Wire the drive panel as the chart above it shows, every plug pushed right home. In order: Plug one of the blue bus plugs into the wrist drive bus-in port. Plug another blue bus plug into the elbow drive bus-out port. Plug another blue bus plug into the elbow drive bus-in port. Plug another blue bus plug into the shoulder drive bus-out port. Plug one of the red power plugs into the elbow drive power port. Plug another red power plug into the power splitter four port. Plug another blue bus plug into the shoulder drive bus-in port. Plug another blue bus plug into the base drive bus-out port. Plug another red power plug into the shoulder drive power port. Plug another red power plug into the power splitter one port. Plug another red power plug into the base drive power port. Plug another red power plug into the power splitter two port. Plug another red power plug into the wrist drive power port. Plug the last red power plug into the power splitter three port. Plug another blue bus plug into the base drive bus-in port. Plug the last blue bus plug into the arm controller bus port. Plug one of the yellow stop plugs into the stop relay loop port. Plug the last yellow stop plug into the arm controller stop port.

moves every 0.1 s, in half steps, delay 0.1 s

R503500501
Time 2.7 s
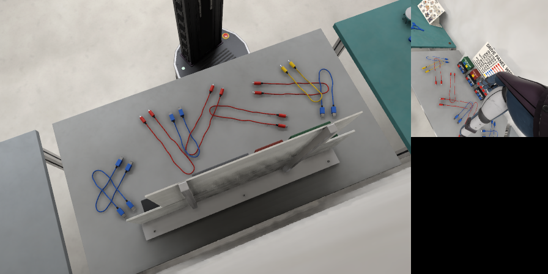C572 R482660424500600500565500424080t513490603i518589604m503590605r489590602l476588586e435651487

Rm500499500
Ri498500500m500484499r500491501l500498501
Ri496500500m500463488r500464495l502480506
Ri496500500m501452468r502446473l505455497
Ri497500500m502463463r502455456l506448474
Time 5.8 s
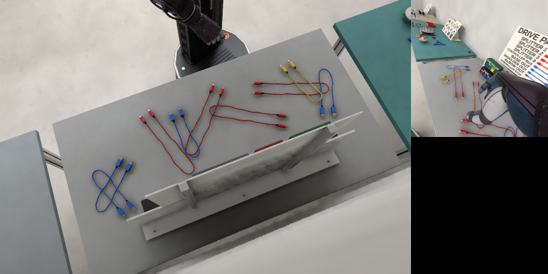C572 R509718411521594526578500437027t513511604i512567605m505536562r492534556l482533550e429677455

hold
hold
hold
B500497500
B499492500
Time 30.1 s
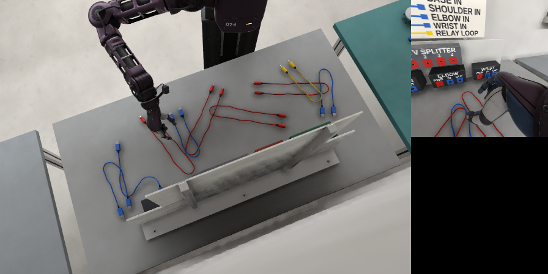C572 R467766344560578483473500404027t513512604i513567605m506536562r492533555l482533550e413722431

B509467514
B510462516
B511457519
B512452521
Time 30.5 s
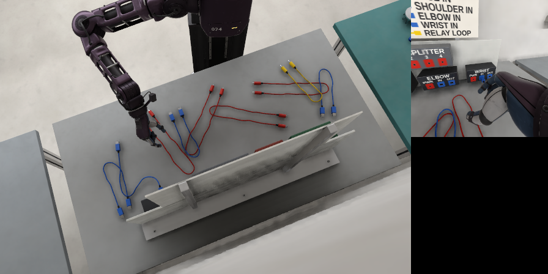C572 R457766336561578486477500403027t513512604i513567605m506536562r492533555l482533550e398722421

B514448522
B515445524
B515442525
B515441525
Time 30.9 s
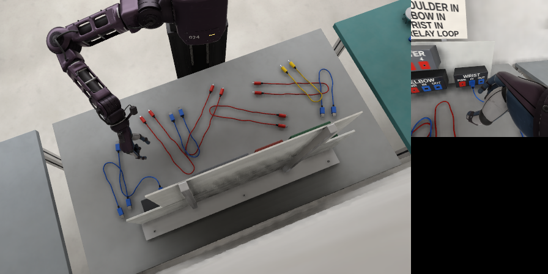C572 R442766324562578490484500401027t513512604i513567605m506536562r492533555l482533550e378722405

R503498501 B516440526
B516440526
B515442526
B515443525
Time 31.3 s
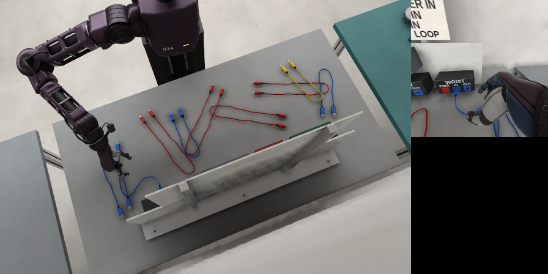C572 R427766310562578495492500400027t513512604i513567605m506536562r492533555l482533550e358722385

B515444524
B514447523
B512452521
B511456519
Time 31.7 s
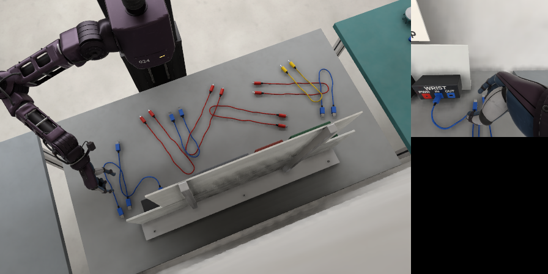C572 R415766296562578499499500400027t513512604i513567605m506536562r492533555l482533550e341722366

B510462516
B509467514
B507473512
B505479509
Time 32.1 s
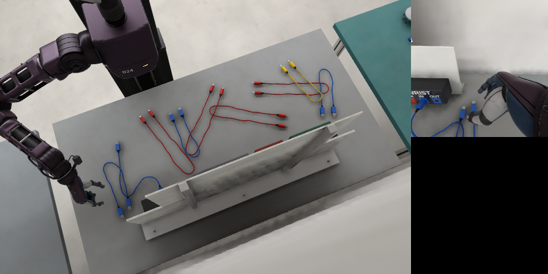C572 R408766287562578502504500400027t513512604i513567605m506536562r492533555l482533550e330722354

B503486506
B502493503
hold
hold
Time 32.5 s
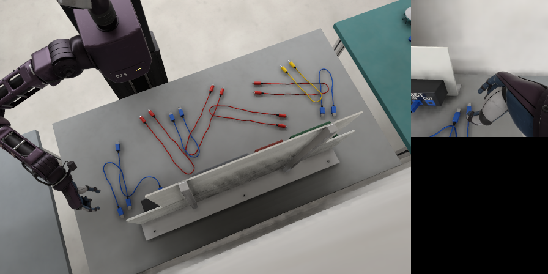C572 R407766284562578503505500400027t513512604i513567605m506536562r492533555l482533550e328722350

hold
hold
R500500500500498500500
R503500501500492500500
